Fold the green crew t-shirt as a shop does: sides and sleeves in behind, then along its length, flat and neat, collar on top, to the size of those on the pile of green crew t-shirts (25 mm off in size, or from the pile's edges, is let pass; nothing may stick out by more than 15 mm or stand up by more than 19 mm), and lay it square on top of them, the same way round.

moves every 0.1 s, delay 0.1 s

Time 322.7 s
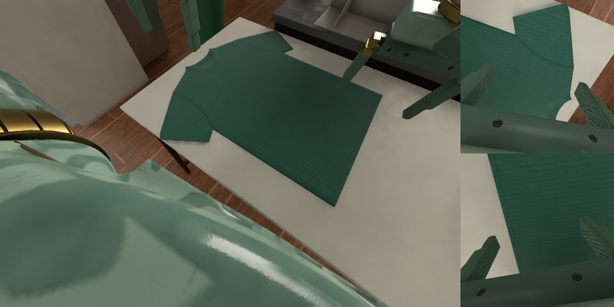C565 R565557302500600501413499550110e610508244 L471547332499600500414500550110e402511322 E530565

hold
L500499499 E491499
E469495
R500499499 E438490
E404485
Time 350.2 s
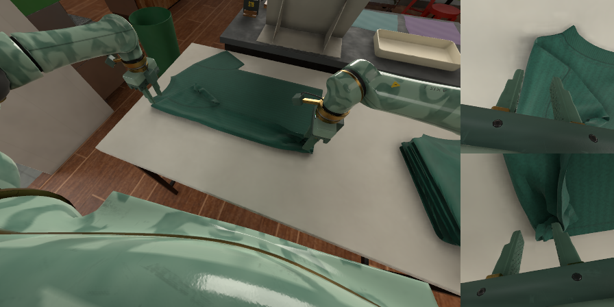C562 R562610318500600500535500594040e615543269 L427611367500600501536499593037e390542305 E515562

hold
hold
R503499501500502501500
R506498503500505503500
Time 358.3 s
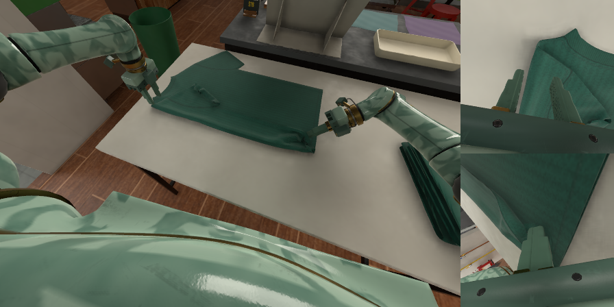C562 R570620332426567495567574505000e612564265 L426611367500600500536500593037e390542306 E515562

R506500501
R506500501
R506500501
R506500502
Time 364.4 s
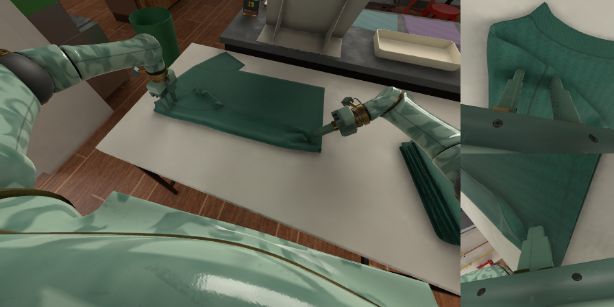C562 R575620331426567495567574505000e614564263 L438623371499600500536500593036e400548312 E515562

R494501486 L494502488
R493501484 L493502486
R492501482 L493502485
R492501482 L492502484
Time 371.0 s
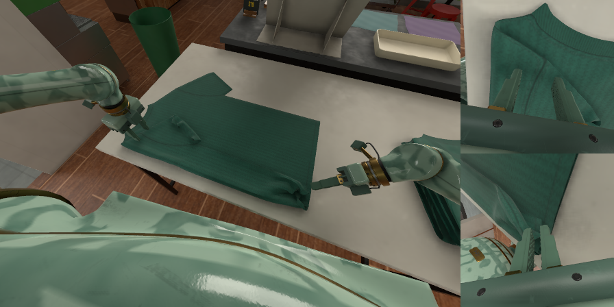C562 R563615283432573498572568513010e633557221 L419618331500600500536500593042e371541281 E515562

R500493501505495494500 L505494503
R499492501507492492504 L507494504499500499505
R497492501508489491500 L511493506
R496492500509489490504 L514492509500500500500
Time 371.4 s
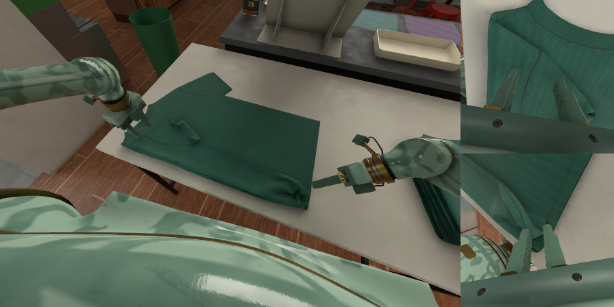C562 R562612283440580498577558527017e634555223 L423615333500600499536500593047e373541284 E515562

R495492500509488489500 L517492511
R495491501510488489504 L519493512500500500505
R494492502510488489500 L521494512
R493493501509488489504 L521495512
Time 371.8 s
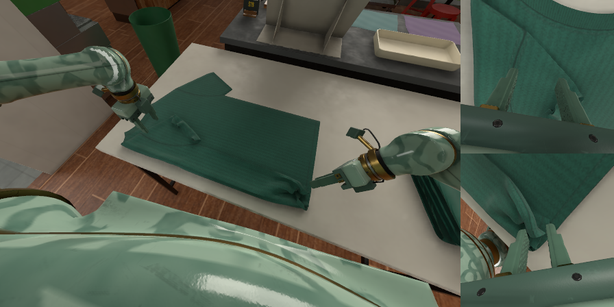C562 R560609283454589502578540548025e633554228 L431612338500600499536500593052e377542291 E515562

R493495501509488489500 L520496511
R492496501509488489503 L518497510500500500503
R493497501506487490500 L516499508
R493498501503486491503 L513499507
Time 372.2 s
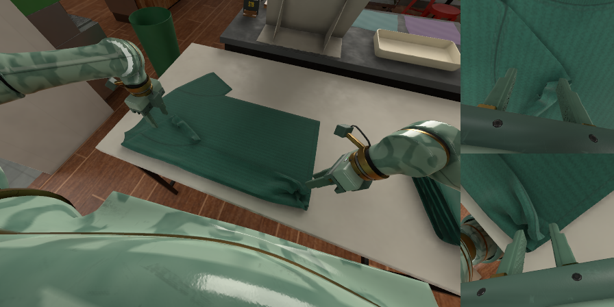C562 R557607284468595505573521565032e632554235 L438611342500600499536501593055e383543298 E515562

R493499501501487491500 L512500506
R493499500501487491503 L511500505
R493499500500488492500 L510500505
R493499500500488492500 L510499504501500500503
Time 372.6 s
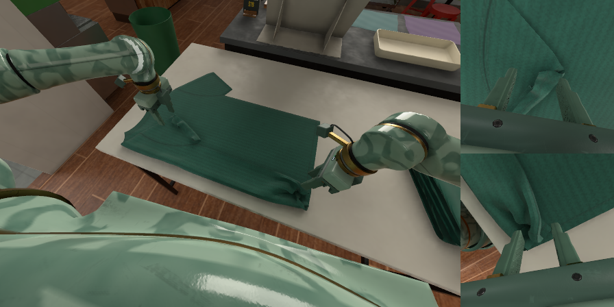C562 R554607284480598502561511579038e628554246 L443612345500600499536501593055e386544302 E515562

R493499501500489492500 L509500504
R493499501501489493504 L508500503
R494499500501490494500 L507501503
R494499499500491494500 L506501502
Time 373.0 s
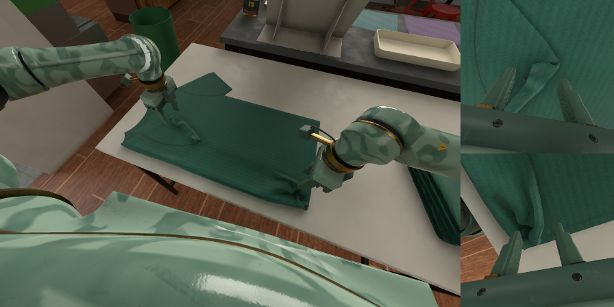C562 R551606285490600500548505587042e624552255 L447612346500600500536500593058e389544304 E515562

R494499500500492494500 L505501502
R495499500500493495503 L505501502
R495500500500493495500 L504501501
R496500500501494496500 L503500500
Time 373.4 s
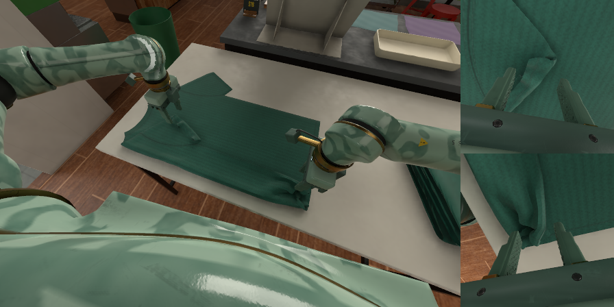C562 R549606285498600500539501592045e619550262 L449612347500600500536500593058e391545306 E515562

L502500500
R499499499500499499500
hold
hold
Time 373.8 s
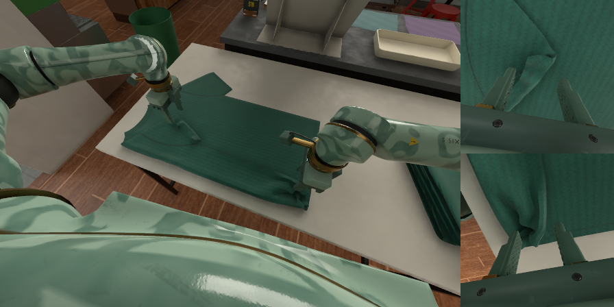C562 R548606285501600500536500593045e618549264 L449613347500600500536500593058e391545306 E515562

R503501499500503501500 L499501500
R505502497500506501497 L499502500e501497501
R507503496500509500500 L500502500
R507503496500511500497 L500503500
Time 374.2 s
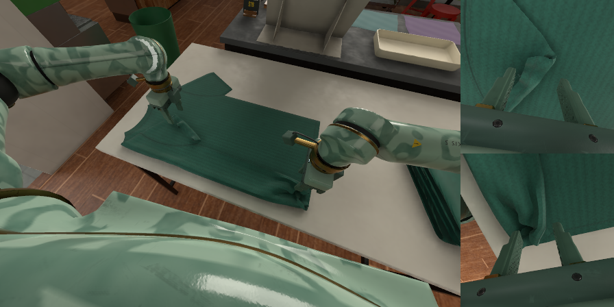C562 R550607284500600500543500590042e619550262 L449613348500600500536500593058e391545306 E515562

R508504496500513500500 L500505500
R509505496500514500500 L500505500
R509507495500515500500 L500504500
R507507495500515500495 L499505500
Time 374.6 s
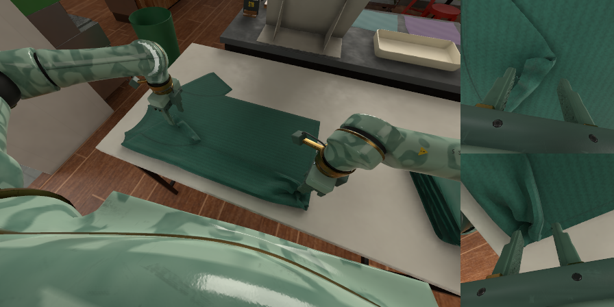C562 R554610282499600500560500580039e622553257 L449616348500600500536500593058e392546306 E515562

R506508496500516500500 L499506500
R505508497500515500500 L500506500
R504509498501512499500 L501506500
R503509498501507499500 L500506499499500500500
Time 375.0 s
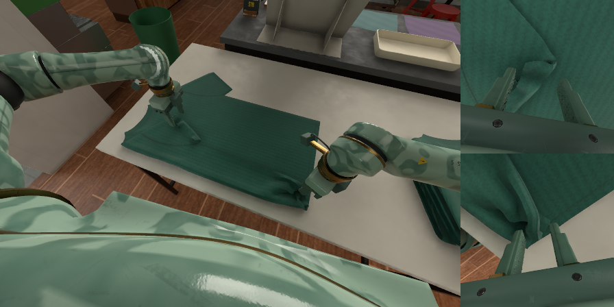C562 R556613281500600500576500565034e623556254 L449618348500600500536500593058e392547306 E515562

R501509498500504500500 L499506499
R501509499500503500500 L499505500
R501509500500502500500 L500505500
R500508499500501500497 L500505500
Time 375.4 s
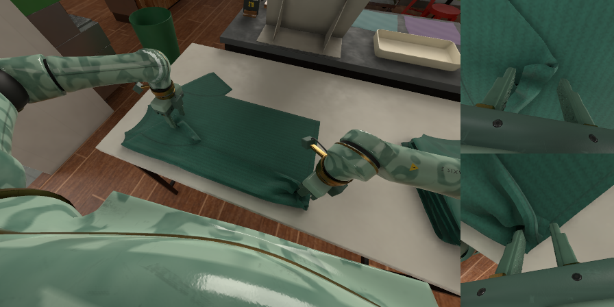C562 R556617281500600500579500561034e623558252 L449621348500600499536501593058e393548307 E515562

R500506499500501500500 L500504500
R500505499500501500500 L500503499
hold
R500501500
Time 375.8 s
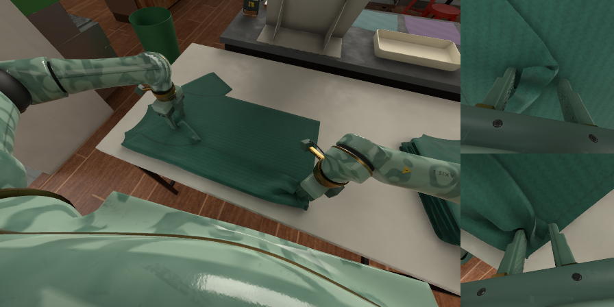C562 R556620281500600500580500560031e623559252 L449622348500600499536501593058e393549307 E515562

L500499500
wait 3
R499500499500500500496 L501499503
R499500499500500500491 L503499506
R499500498 L504500508
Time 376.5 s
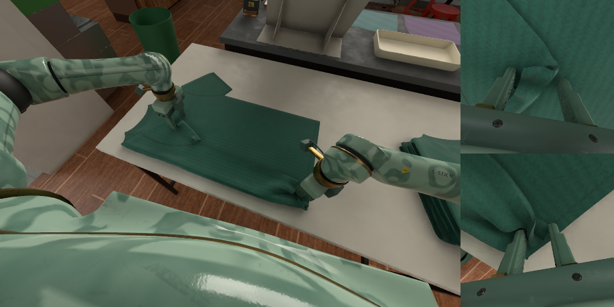C562 R556620281500600500580500560022e623559252 L449622349500600499536501593058e394549307 E515562

R499500498500501500495 L504500508501500499500
L503499508
R500500499501500500495 L503499509
L504499510
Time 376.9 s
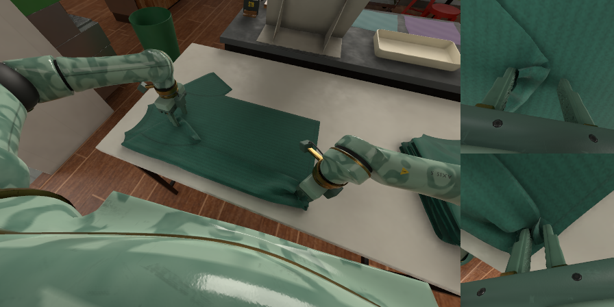C562 R556620280500600500580500560013e623560252 L451622353501600500536500593058e396549309 E515562

R500500500500500500497 L504499510
L504499511
R499499500500500500497 L505500511
L505500512
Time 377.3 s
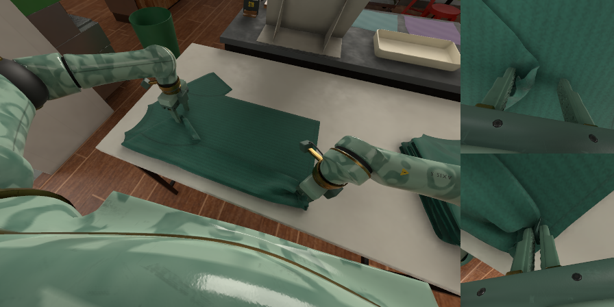C562 R556620280500600500580500560003e623560252 L453622357501600500536500593058e400550311 E515562

R500500499 L505499512
L505499513
L505499512
L504500512
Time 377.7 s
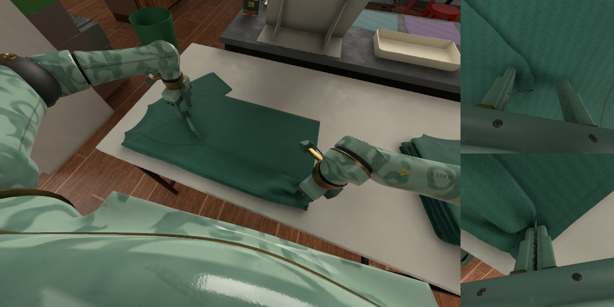C562 R556620280500600500580500560003e623560252 L455622363501600500536500593058e404550314 E515562

L504499511
L504499511
L505498511
L504499510
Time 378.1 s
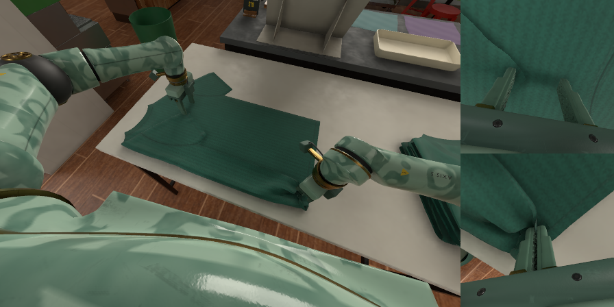C562 R556620280500600500580500560003e623560252 L457622368501600500536500593058e409551316 E515562

L504499509
L502499506
hold
hold
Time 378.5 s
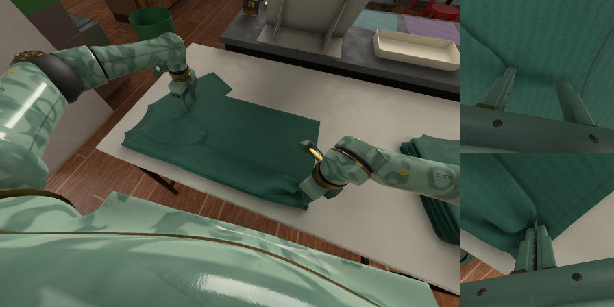C562 R556620280500600500580500560003e623560252 L458622371501600500536500593058e411551317 E515562

hold
R501498501500498500500 L500499500
R502496502500496500500 L500498500500500500497
R502495503500495500500 L501497500
R503494504500494500500 L501496501
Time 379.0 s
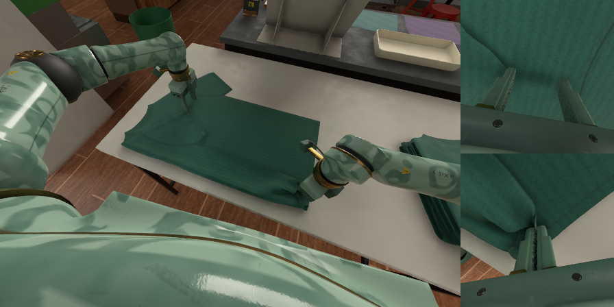C562 R556619281500600500577500564003e623558252 L458621371501600500536500593055e411551317 E515562

R503493505500493500500 L501496502
R504494506500492500500 L501495502
R504495507500491500500 L501494502
R505495507500491500500 L501494503500500501495
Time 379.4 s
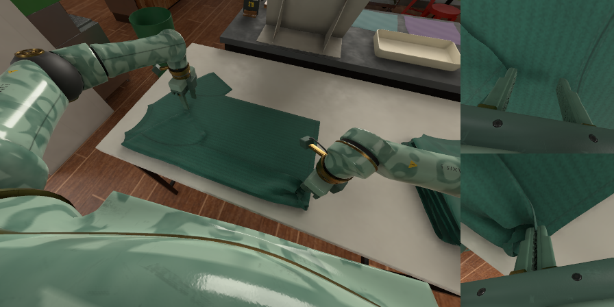C562 R558617283500600500570500571003e624556253 L458620372501600500536500593055e412550318 E515562

R505496507499490500500 L501493504
R505497508497490501500 L501493504500499500497
R505498509496490502500 L501492504
R504499508495490503500 L501492504500500500497
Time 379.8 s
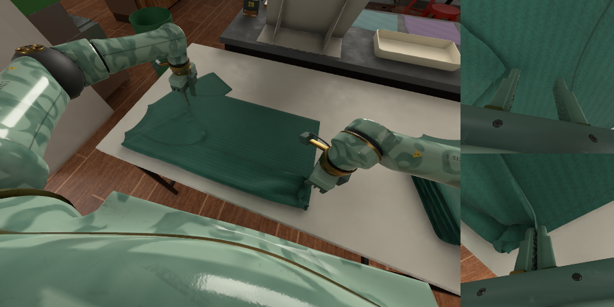C562 R560615287499600497559503580003e624553253 L459617374500600500535500594047e414549319 E515562

R504499508495490504500 L502491505
R504499508495491503500 L502491506
R504499508495492503500 L502491505
R504499507496492502500 L501492504500500500496
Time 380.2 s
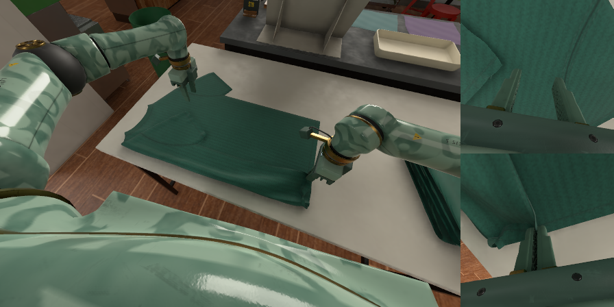C562 R562615290495599490547511587003e624552255 L460614376500600500536500593044e416548320 E515562

R504499506497493502500 L501493504
R503499504497495502500 L501494504
R501500502
L500498500
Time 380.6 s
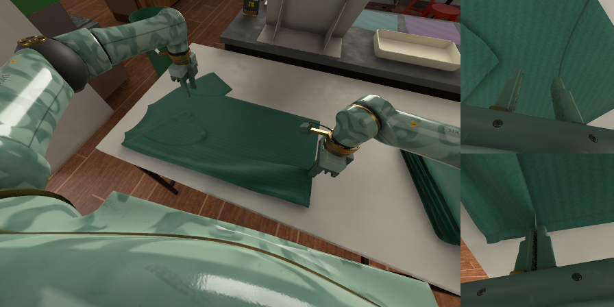C562 R563615293493599484539517591003e623551256 L460611378500600500535500594040e417547320 E515562

hold
hold
hold
hold
R499497496499499500500
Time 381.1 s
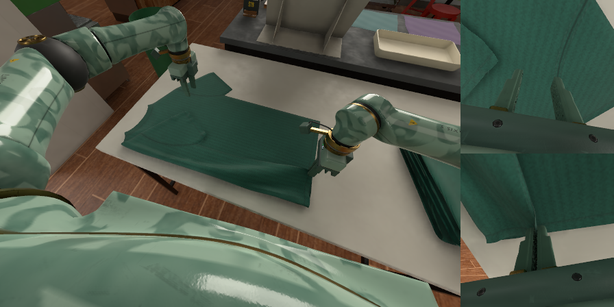C562 R563615293493599484539517590003e623551256 L460611378500600500535500594040e417547320 E515562

R498495493497499501500
R497495491496499501500
R497494490496499502500
R496494489496498502500
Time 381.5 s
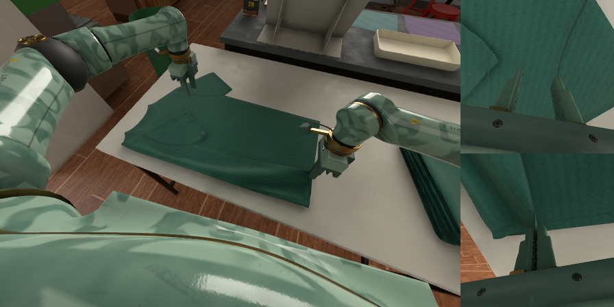C562 R562613289492597479537522590003e623550256 L460611378500600500535500594040e417547320 E515562

R496495488495498502500
R495496487494499502500
R495497487494499503500
R495499487493499503500
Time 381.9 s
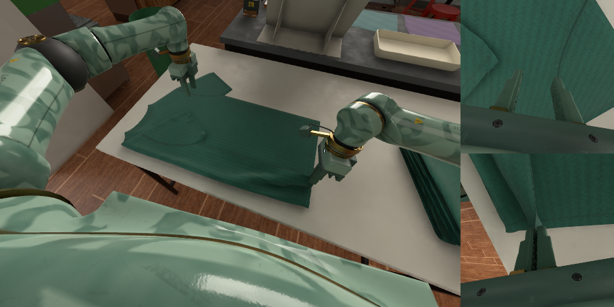C562 R560612284489595471534530589003e623550256 L460611378500600500535500594040e417547320 E515562

R495501486492500503500
R495503487492500503500
R496504490492500503500
R498504495492500503500
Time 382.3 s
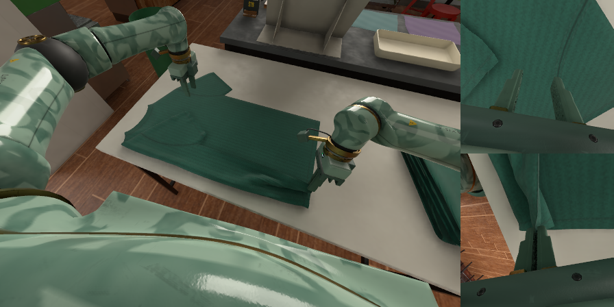C562 R558613279486591461532542585003e623552256 L460611378500600500535500594040e417547320 E515562

R499505498493500503500
R500507501493500503500
R501508502493500503500
R502508503494500502500
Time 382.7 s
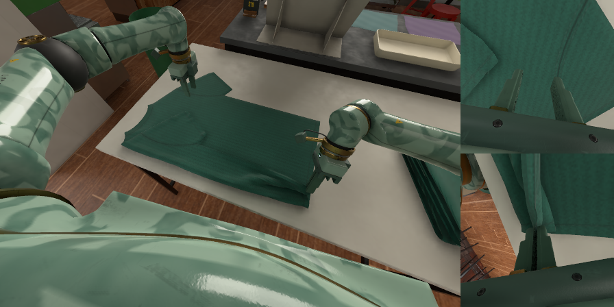C562 R558616280482585451530552580003e621554258 L460611378500600500535500594040e417547320 E515562

R502508504495500502500
R502508504496500502500
R501506504497500502500
R501503503498500501500
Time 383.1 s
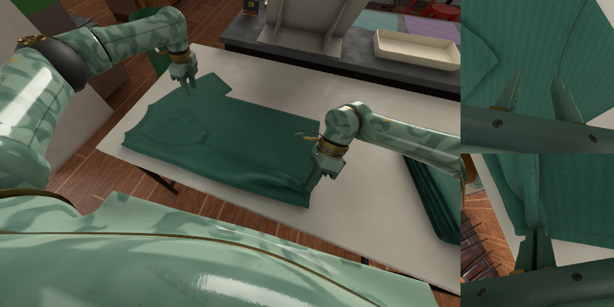C562 R559619282479581445528559576003e619556260 L460611378500600500535500594040e417547320 E515562

R501501501
hold
hold
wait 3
R499494499502500499500
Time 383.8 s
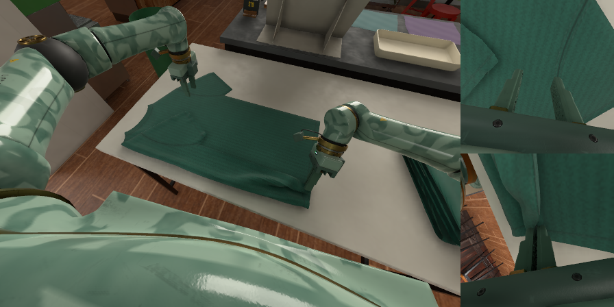C562 R559619282479581445528559576003e619556260 L460611378500600500535500594040e417547320 E515562

R499488499504500498500
R499484500505500497500
R498482500506500497500
R497480499507500498500
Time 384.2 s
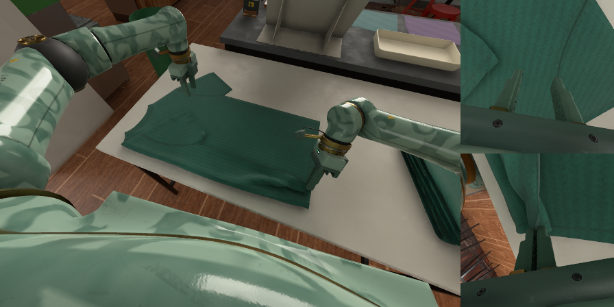C562 R559613282482585451530552580003e621553259 L460611378500600500535500594040e417547320 E515562

R497479499508500497500
R495479497508500497500
R493479494507500497500
R491479488507500497500
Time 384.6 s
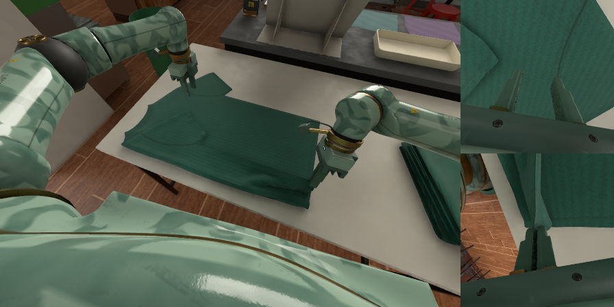C562 R557606281485591460532543585003e623548258 L460611378500600500535500594040e417547320 E515562

R488481483507500497500
R486486479507500498500
R485492478505500498500
R484497477
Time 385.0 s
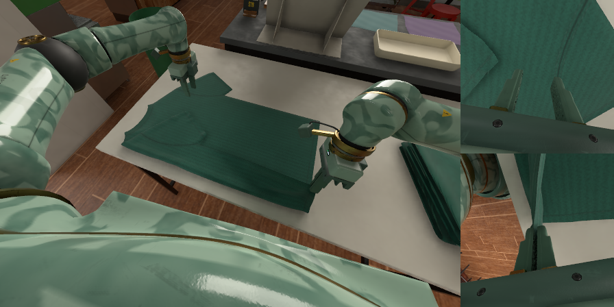C562 R552599274489595470534532589003e623547258 L460611378500600500535500594040e417547320 E515562

R483500476501500500500
R485502477500500500500
R487503479499500500500
R488506482497500501500
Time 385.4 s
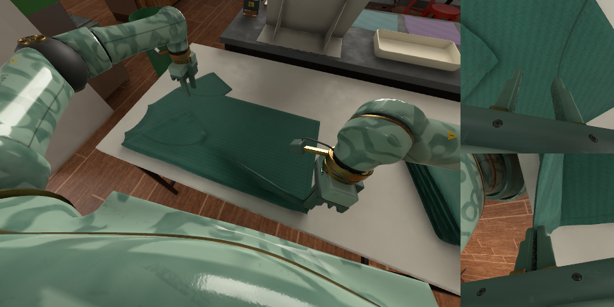C562 R545599264490595471534531589003e621550260 L460611378500600500535500594040e417547320 E515562

R490509485495500502500
R492512487495500502500
R493513488496500502500
R494512490496500502500
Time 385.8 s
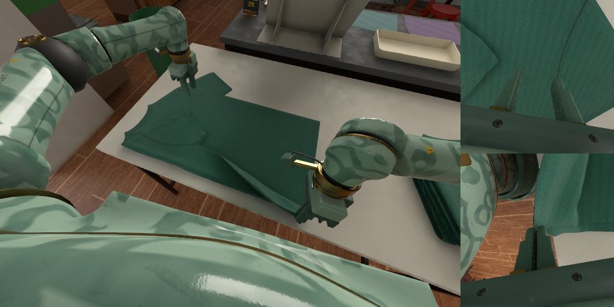C562 R541603258488593466533537587003e619556260 L460611378500600500535500594040e417547320 E515562

R496511492497500502500
R498507496
hold
R500500500500500500500
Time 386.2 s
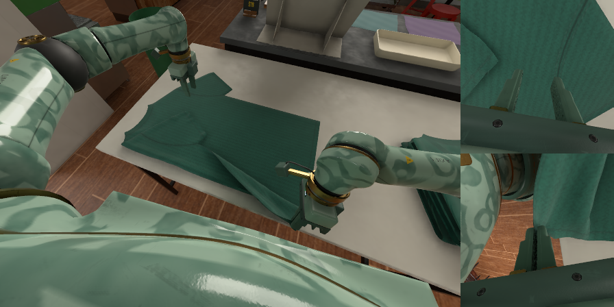C562 R540607255486591462533540585003e619559259 L460611378500600500535500594040e417547320 E515562

hold
hold
R500499499
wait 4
R502501503
R505502507
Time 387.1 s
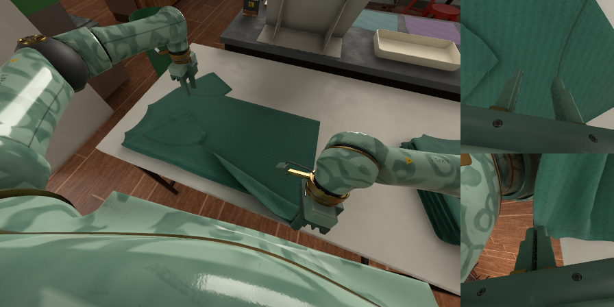C562 R540607255486591462533540585003e619558259 L460611378500600500535500594040e417547320 E515562

R507503510
R508504510
R510503512499500500500
R511501513
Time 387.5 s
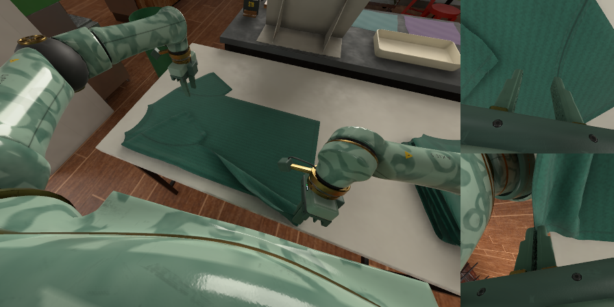C562 R543609260486591462533541585003e621557258 L460611378500600500535500594040e417547320 E515562

R512500515499500500500
R512500516499500500500
R513500517499500501500
R514500518498500501500
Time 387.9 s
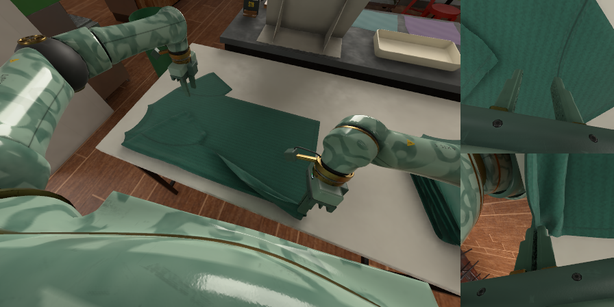C562 R548609266485591460532542585003e622554257 L460611378500600500535500594040e417547320 E515562

R514500518497500501500
R513502518497500501500
R513505517496500502500
R512507516495500502500
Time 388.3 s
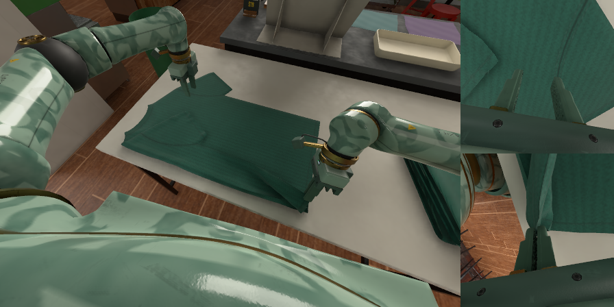C562 R554610274483588456532547583003e622552257 L460611378500600500535500594040e417547320 E515562

R510509513494500502500
R509510511494500502500
R507511509494500502500
R505512507494500502500
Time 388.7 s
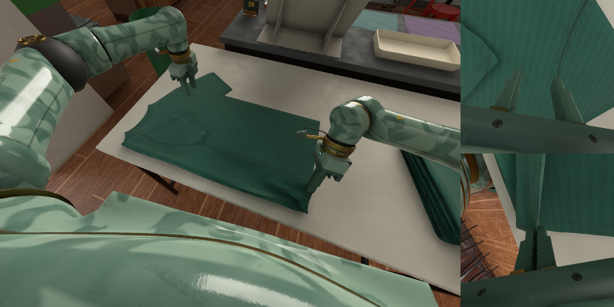C562 R558614280480583448530555578003e620553259 L460611378500600500535500594040e417547320 E515562

R503511504495500502500
R502510503496500502500
hold
R500502500499500500500
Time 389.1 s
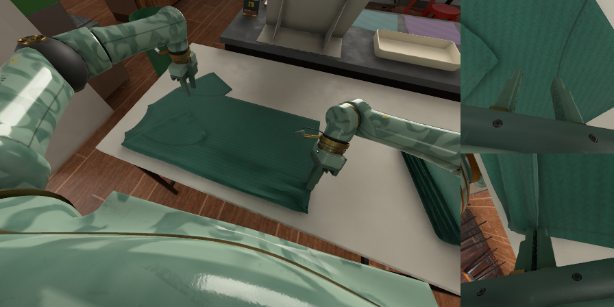C562 R560618282478579442528562574003e618555261 L460611378500600500535500594040e417547320 E515562

hold
hold
R501499500503500499505
R501499501506500498510
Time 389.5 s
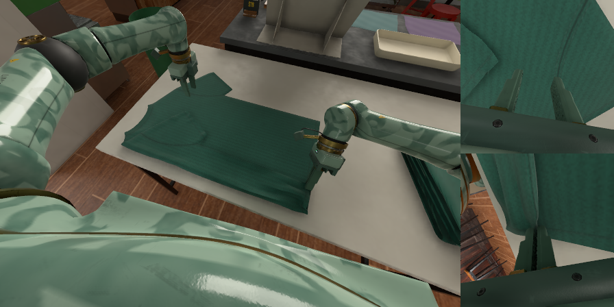C562 R560619282478579442528562574003e619555261 L460611378500600500535500594040e417547320 E515562

R501500502507500498500
R501500503506501497504
R502500504508501496500
R502501505511500496504
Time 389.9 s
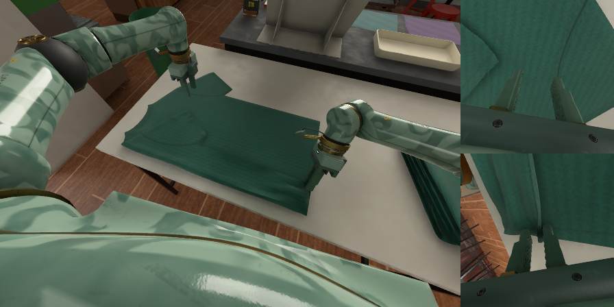C562 R560619284482586452532552580017e620554259 L460611378500600500535500594040e417547320 E515562

R502502506512499496500
R503502507512500495503
R503502508513500495500
R503502508513500495500
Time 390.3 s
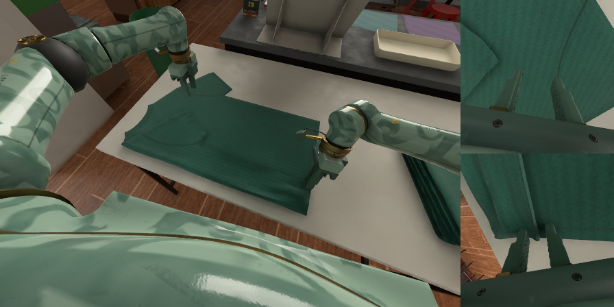C562 R561620287488594468534534588024e622553257 L460611378500600500535500594040e417547320 E515562

R504501509512500495500
R505501509511500496503
R505501510511500496500
R504500511510500496500
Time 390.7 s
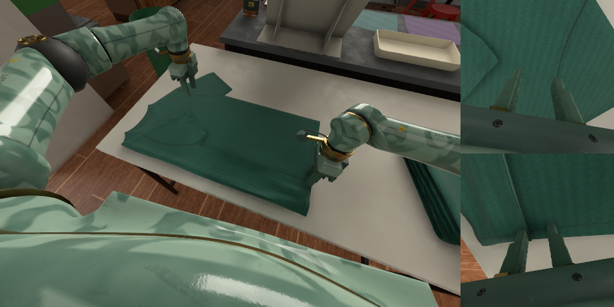C562 R563620291494599485536517592027e623552255 L460611378500600500535500594040e417547320 E515562

R504499513509500497500
R504499513507500497500
R505498514506500497500
R505497515505500498503
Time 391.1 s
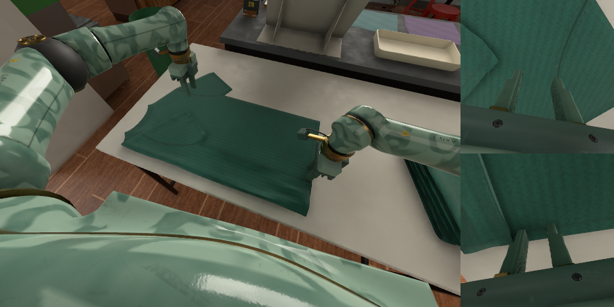C562 R565620296498600495536506593027e623551256 L460611378500600500535500594040e417547320 E515562

R505496516504500499500
R504494516503500499500
R504491516
R504489516
